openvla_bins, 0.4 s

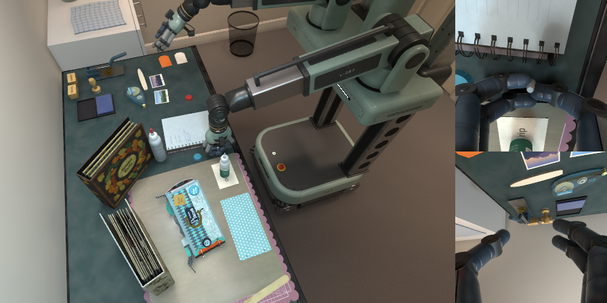R -274 -437 1108, -74 43 51, 11 83 -54, 52, tips 0 -35 146, 12 34 147, -12 34 147. L -32 1 1043, -1 55 84, 95 -26 18, 0, tips 0 8 129, 12 -8 131, -12 -1 128. Camera 875, 1 -55 -84

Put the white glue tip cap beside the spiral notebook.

113 91 145 128 137 141 105 128 128 128 128 128 128 128 128 128 128 128 128 128 128 128 0 128 128 128 128 128 128 128 128 128
